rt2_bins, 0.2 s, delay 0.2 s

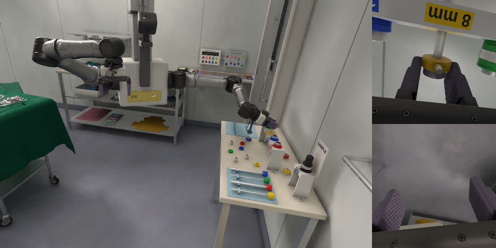R 485 -182 1184, 0 0 -100, 0 -100 0, 94. L 526 651 981, 44 82 -36, -88 47 0, 36. Base. Camera 1377 -204 1464, -84 33 -43, 33 94 7

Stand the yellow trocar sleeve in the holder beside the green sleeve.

0 128 128 128 128 128 128 0 129 128 122 128 128 128 185 128 128 128
